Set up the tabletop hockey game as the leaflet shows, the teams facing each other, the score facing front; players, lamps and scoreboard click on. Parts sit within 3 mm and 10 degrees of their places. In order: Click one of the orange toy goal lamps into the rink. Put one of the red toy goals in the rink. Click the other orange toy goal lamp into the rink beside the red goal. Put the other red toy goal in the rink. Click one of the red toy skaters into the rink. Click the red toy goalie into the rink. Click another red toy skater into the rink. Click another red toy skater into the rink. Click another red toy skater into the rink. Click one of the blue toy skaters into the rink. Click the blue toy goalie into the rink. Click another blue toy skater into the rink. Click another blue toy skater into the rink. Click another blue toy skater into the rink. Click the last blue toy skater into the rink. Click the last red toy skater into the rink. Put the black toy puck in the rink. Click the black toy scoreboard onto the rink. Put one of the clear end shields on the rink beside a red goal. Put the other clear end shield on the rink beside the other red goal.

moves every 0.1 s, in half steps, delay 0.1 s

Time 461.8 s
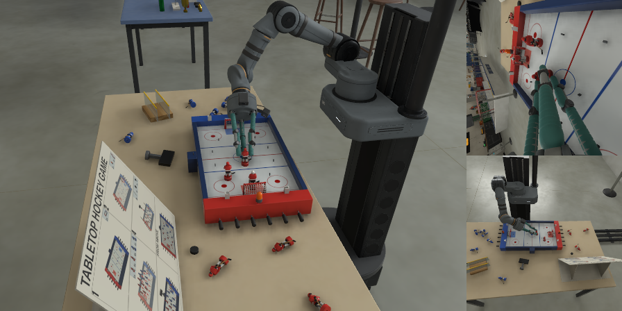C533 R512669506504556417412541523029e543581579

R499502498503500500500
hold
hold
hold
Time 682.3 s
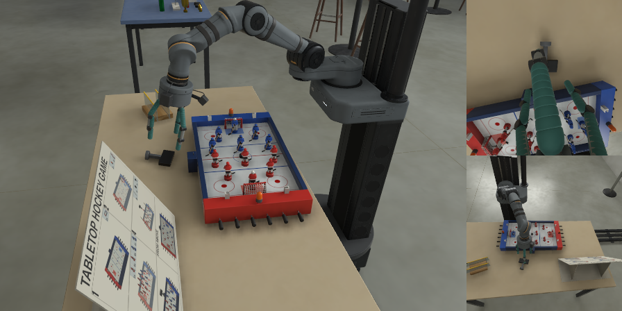C533 R448664519479598499439487578100e513576548

R451528502496526508500
R468522501496518505500
R483512500498510504500
R492504499
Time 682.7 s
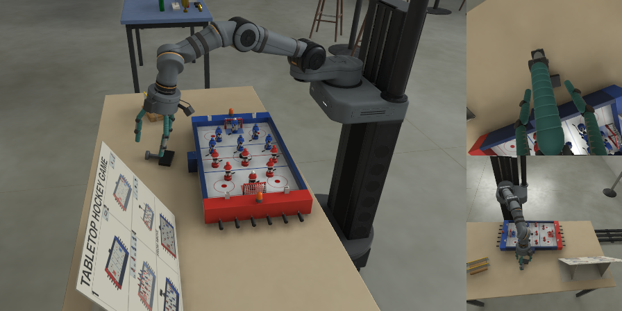C533 R437670521475597502456487589100e507587546

hold
hold
hold
R500512503
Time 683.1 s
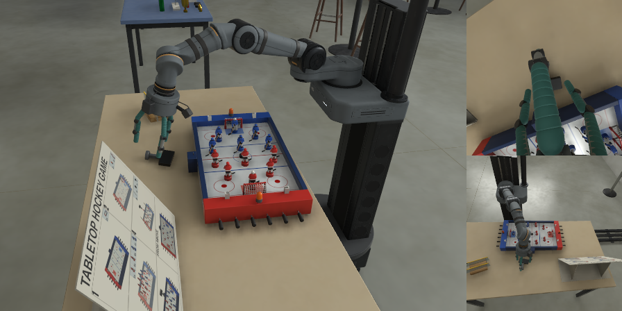C533 R436670521474597502457487589100e507588546

R498526504
R497534502
R496534501
R497530500
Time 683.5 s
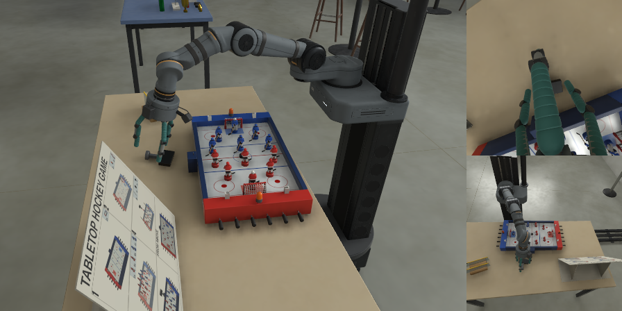C533 R436676521474597502457487589100e506590546

R497522500
R497516500
R497510500498500501487
R497506500
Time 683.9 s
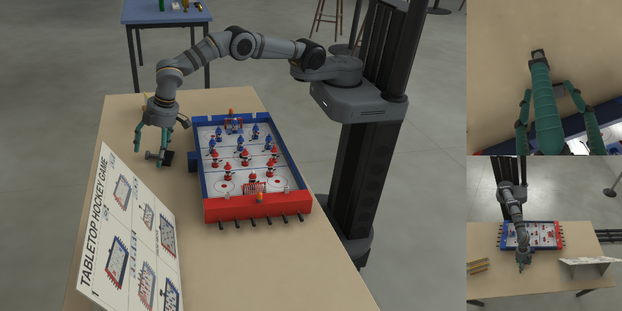C533 R435681521474597502457487589100e505593546

hold
hold
hold
R500502500500500500492
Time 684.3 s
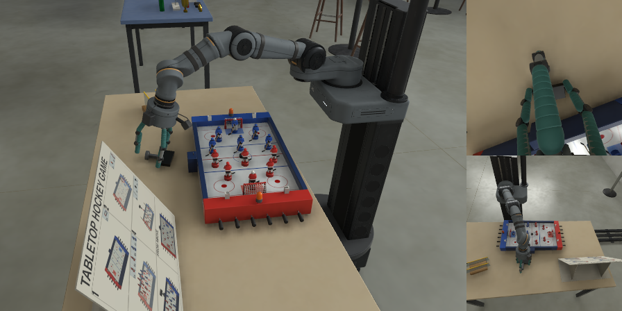C533 R435681521474596501457487590093e505593546

hold
hold
R500500500
R500486500
R500470500
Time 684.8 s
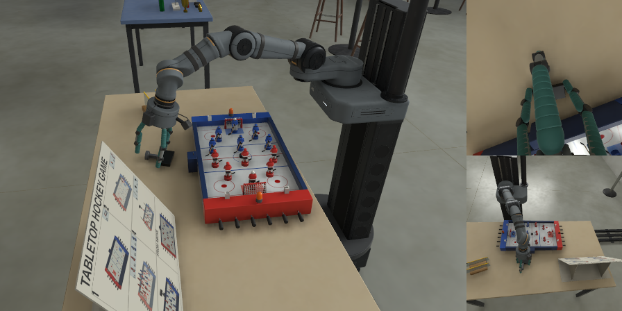C533 R435681521474596501457487590093e505593546

R500466500
R501472502
R500484500
hold
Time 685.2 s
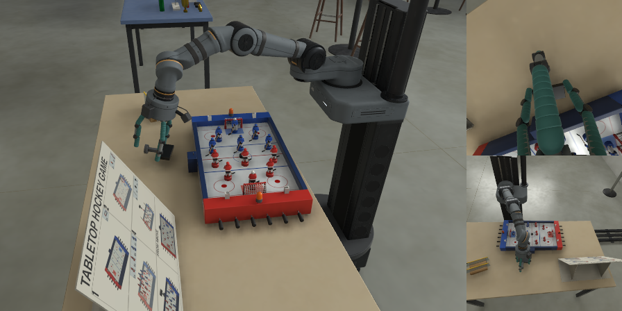C533 R435674521473596501457487590093e506590546

hold
R503472520500494500500
R509446546500486500500
R517438570499482498500
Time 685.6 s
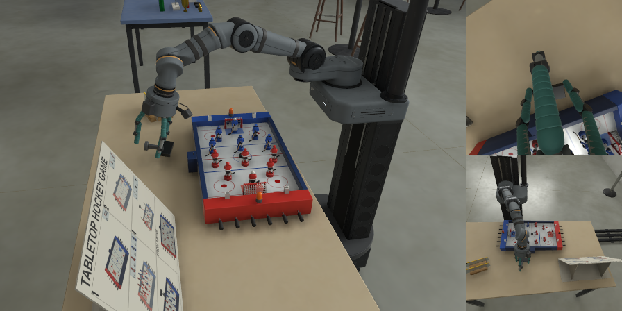C533 R435670524473596501454487588093e507587547

R520448583500480497500
R520464593500478497500
R524476598500476497500
R524484602500476497500
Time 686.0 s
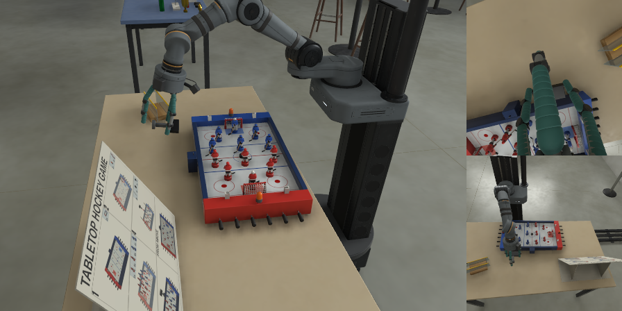C533 R440660542473596496441487579093e512571562

R524490602500478497500
R523498600500478497500
R522502602502476499500
R523508600502476499500
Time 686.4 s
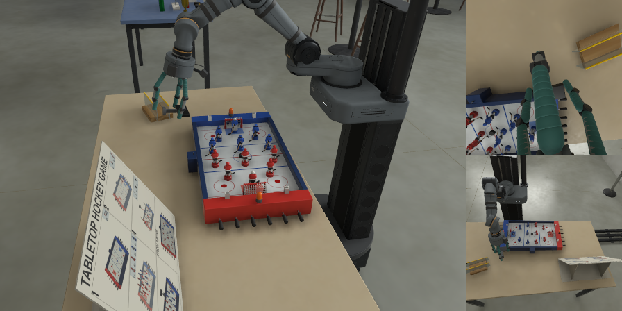C533 R446659564475596492427487567093e516562580

R523514600500478497500
R522520599499478498500
R522528596500476500500
R521540592500476500500
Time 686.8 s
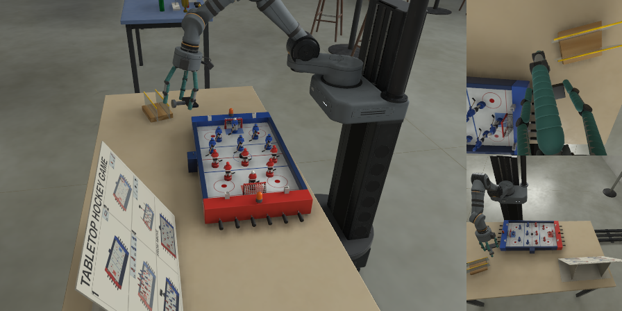C533 R452662586477597488417487554093e519560596

R520550583502478499500
R513558568502482499500
R511562547500486500500
R506552528500490500500
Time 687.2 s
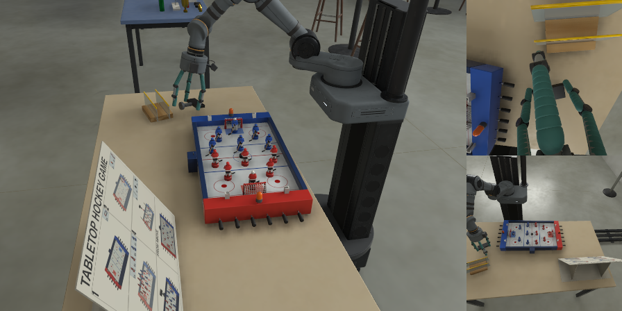C533 R456674602479597485409487540093e518564609

R504536512
R500522503
R500512500
hold
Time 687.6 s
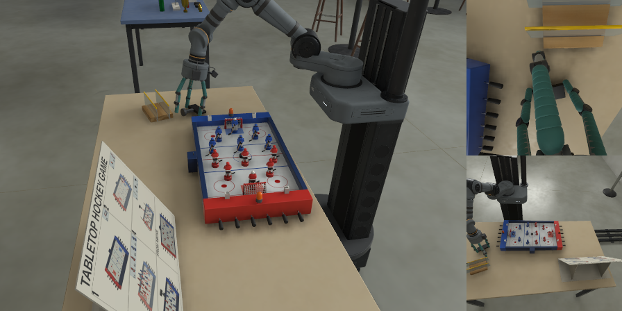C533 R457681605480597484408487537093e514568613

hold
R500502500500500500512
hold
hold
hold
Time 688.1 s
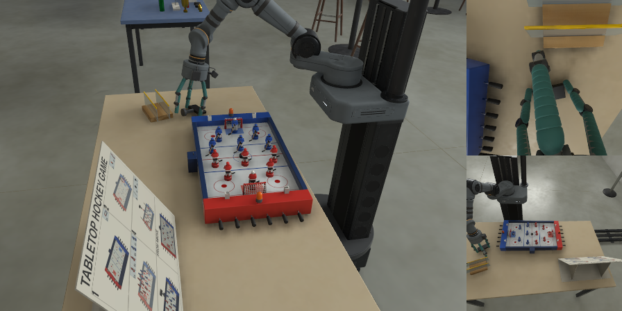C533 R457681605480597484408487537098e514569613

R500500500
hold
R501490502
R502472503
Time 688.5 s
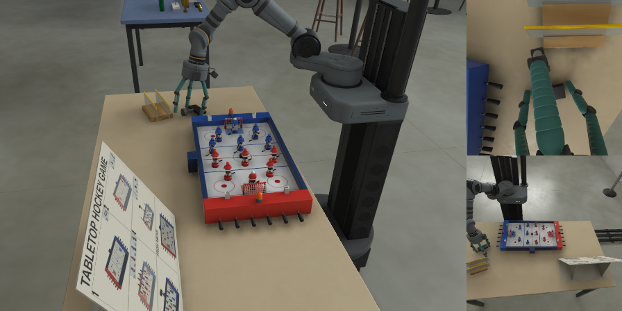C533 R457681605480597484408487537105e514569613

R506456505500500503500
R506450505503500508500
R505456506505504514495
R505468506508506521500
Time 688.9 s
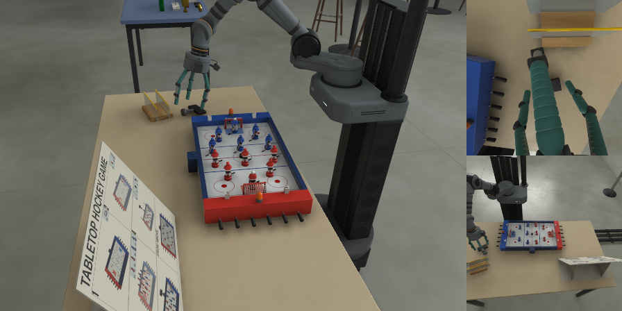C533 R458672606476596486409482537105e519563613

R506478511512506529500
R510484513514506532500
R510488517511508532500
R510492517506506531500e542500519
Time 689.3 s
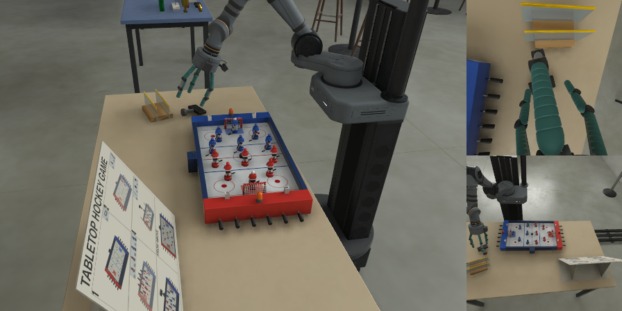C533 R460667608455589496417460539100e529556611

R513494520499502528500e543512533
R514494515488496524500e547520549
R513494510479492518500e543524557
R513498508472490513500e528518557
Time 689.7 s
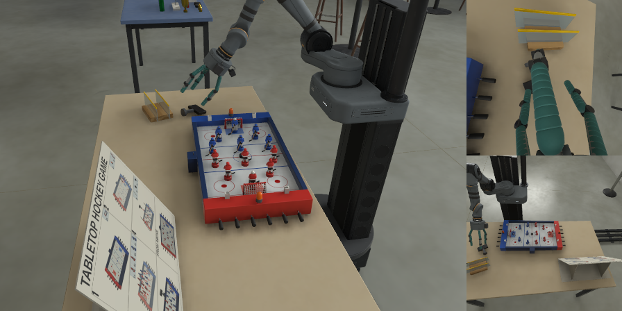C533 R463666612438578495427445541100e539557617

R513502508468488511500
R514506509466484511500
R516506511466484511500
R516508511466486511500
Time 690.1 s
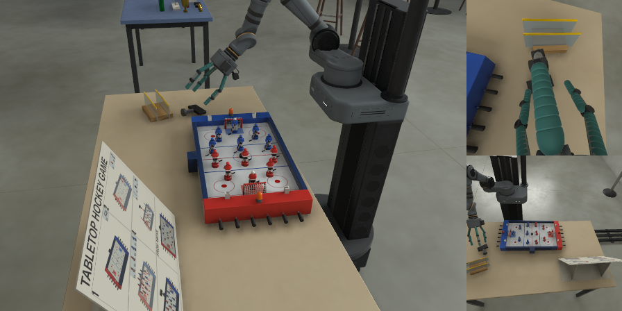C533 R466666613432568472429448547100e542562629

R512510509466486511500
R505512506468486511500
R502512506473488510500
R501510504479490508500
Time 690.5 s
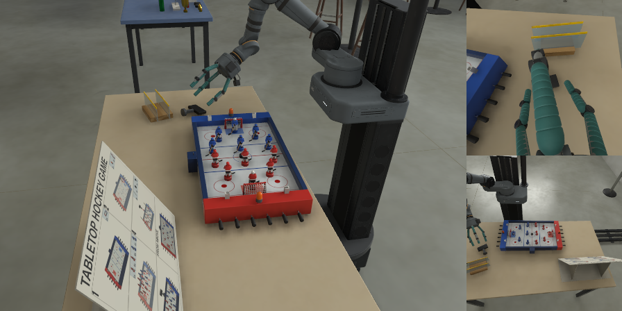C533 R469668614431552451428454552100e539572643

R500506500486494505500
hold
R498502501498500501500
hold
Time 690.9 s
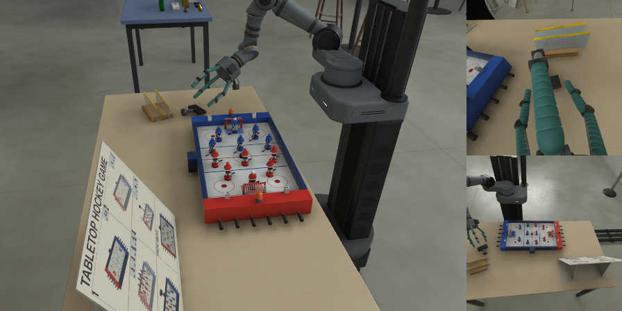C533 R469669614431545444428456553100e536579649

hold
hold
R495512494
R491526484
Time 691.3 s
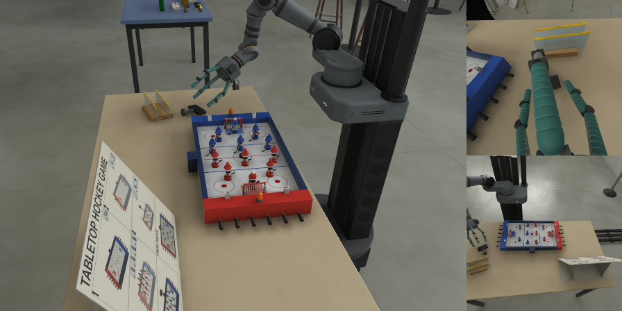C533 R469669614431545444428456553100e536579649

R487530482
R488528487
R491518492503502500500
R494510495503502500487
